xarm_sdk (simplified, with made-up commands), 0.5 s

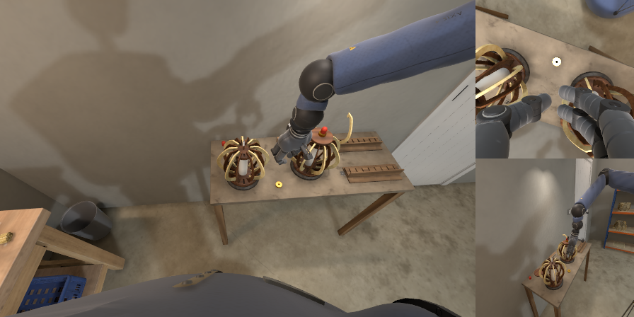R 620 -115 260, 23 2 -97, -45 89 -8, 8, tips 0 -16 176, 15 14 178, -15 15 178. Base. Head 8 53. Camera 131 5 865, 60 8 -80, 14 -99 0
arm.set_servo_cartesian([620.4, -115.3, 260.3, -175.0, 12.2, -151.8])
arm.set_gripper_position(46)
arm.move_thumb(0.0, -16.2, 176.2)
arm.move_index(15.2, 14.5, 177.7)
arm.move_middle(-15.2, 14.6, 178.2)
base.move(0.0, 0.0, 0.0)
head.move(7.8, 52.8)

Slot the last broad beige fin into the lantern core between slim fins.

arm.set_servo_cartesian([682.1, -241.7, 279.0, -175.5, 13.4, -143.3])
arm.set_gripper_position(56)
arm.move_index(15.2, 15.4, 177.7)
arm.move_middle(-15.2, 15.0, 178.2)
base.move(0.1, 0.0, 0.0)
